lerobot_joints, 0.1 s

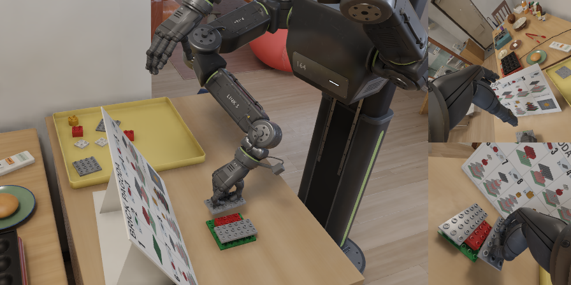R joints 82 3 -112 94 44 -81 114, 479 69 60, -1 0 -100, 99 -16 -1, 7, tips 14 25 90, 15 52 92, 6 36 57, -9 35 51, -18 33 47. L joints 133 2 -115 75 -78 68 -110, 565 -62 413, 0 0 -100, -100 0 0, 81, tips 13 10 103, 18 -89 104, 3 -90 105, -11 -90 102, -24 -88 86. Torso joints 683. Base. Camera 1047 653 828, -53 -61 -58, -79 61 8
{"right_j1.pos": 82.1, "right_j2.pos": 2.8, "right_j3.pos": -112.0, "right_j4.pos": 94.3, "right_j5.pos": 43.8, "right_j6.pos": -81.2, "right_j7.pos": 113.8, "right_grip.pos": 8, "right_thumb_x.pos": 14.1, "right_thumb_y.pos": 24.6, "right_thumb_z.pos": 90.5, "right_index_x.pos": 14.8, "right_index_y.pos": 51.7, "right_index_z.pos": 91.8, "right_middle_x.pos": 5.5, "right_middle_y.pos": 36.4, "right_middle_z.pos": 57.2, "right_ring_x.pos": -8.6, "right_ring_y.pos": 34.9, "right_ring_z.pos": 50.9, "right_little_x.pos": -18.1, "right_little_y.pos": 33.2, "right_little_z.pos": 46.7, "left_j1.pos": 132.7, "left_j2.pos": 2.0, "left_j3.pos": -115.2, "left_j4.pos": 75.5, "left_j5.pos": -77.5, "left_j6.pos": 67.7, "left_j7.pos": -110.3, "left_grip.pos": 100, "left_thumb_x.pos": 12.7, "left_thumb_y.pos": 10.3, "left_thumb_z.pos": 103.3, "left_index_x.pos": 17.7, "left_index_y.pos": -89.0, "left_index_z.pos": 104.3, "left_middle_x.pos": 3.3, "left_middle_y.pos": -89.5, "left_middle_z.pos": 105.2, "left_ring_x.pos": -10.5, "left_ring_y.pos": -90.1, "left_ring_z.pos": 102.1, "left_little_x.pos": -23.7, "left_little_y.pos": -87.9, "left_little_z.pos": 85.7, "t1.pos": 682.8, "forward.pos": 0.0, "left.pos": 0.0, "turn_left.pos": 0.0}

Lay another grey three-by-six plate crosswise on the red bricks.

{"right_j1.pos": 81.8, "right_j2.pos": -3.8, "right_j3.pos": -113.6, "right_j4.pos": 85.7, "right_j5.pos": 47.5, "right_j6.pos": -81.3, "right_j7.pos": 117.6, "right_grip.pos": 4, "right_thumb_x.pos": 14.5, "right_thumb_y.pos": 27.2, "right_thumb_z.pos": 89.5, "right_index_x.pos": 14.9, "right_index_y.pos": 49.4, "right_index_z.pos": 90.9, "right_middle_x.pos": 5.5, "right_middle_y.pos": 36.4, "right_middle_z.pos": 57.2, "right_ring_x.pos": -8.6, "right_ring_y.pos": 35.0, "right_ring_z.pos": 50.6, "right_little_x.pos": -17.8, "right_little_y.pos": 33.3, "right_little_z.pos": 46.8, "left_j1.pos": 132.7, "left_j2.pos": 2.0, "left_j3.pos": -115.2, "left_j4.pos": 75.4, "left_j5.pos": -77.5, "left_j6.pos": 67.6, "left_j7.pos": -110.3, "left_grip.pos": 100, "left_thumb_x.pos": 12.7, "left_thumb_y.pos": 10.3, "left_thumb_z.pos": 103.3, "left_index_x.pos": 17.7, "left_index_y.pos": -89.0, "left_index_z.pos": 104.3, "left_middle_x.pos": 3.3, "left_middle_y.pos": -89.5, "left_middle_z.pos": 105.2, "left_ring_x.pos": -10.5, "left_ring_y.pos": -90.1, "left_ring_z.pos": 102.1, "left_little_x.pos": -23.7, "left_little_y.pos": -87.9, "left_little_z.pos": 85.7, "t1.pos": 682.4, "forward.pos": -0.1, "left.pos": 0.1, "turn_left.pos": 0.0}
